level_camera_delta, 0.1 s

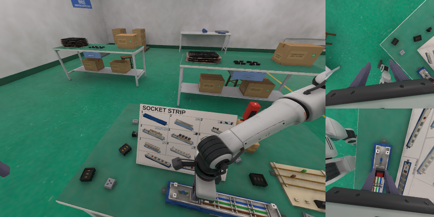R 124 518 164, 0 100 -1, 19 1 98, 31. L -397 280 104, -1 100 0, 73 1 69, 68. Base. Camera 1388, 0 61 79, 100 0 0

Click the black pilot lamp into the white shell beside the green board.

R500513500500501500469 B500500500
